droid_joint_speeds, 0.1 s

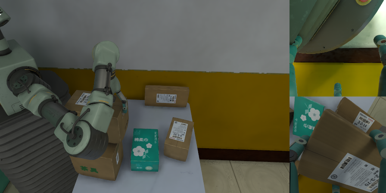R joints 117 90 -81 131 -123 151 40, 247 -406 1084, -2 8 -100, -59 80 7, 135, tips 0 -66 150, 69 33 148, -75 37 144. L joints -33 8 -10 72 9 -37 4, 45 232 378, 12 0 -99, -94 32 -11, 142, tips 0 82 147, 71 -41 147, -71 -41 147. Torso joints 344. Camera -48 -934 1598, 54 57 -62, 73 -68 1

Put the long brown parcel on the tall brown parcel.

[-0.10, 0.29, 0.17, 0.13, -0.31, 0.37, -0.47, 0.16, 0.000, 0.000, 0.000, 0.000, 0.000, 0.000, 0.000, 0.000, 0.000, 0.00, 0.00, 0.00, 0.00, 0.00, 0.00, 0.00, 0.00, 0.000, 0.000, 0.000, 0.000, 0.000, 0.000, 0.000, 0.000, 0.000, 0.000]
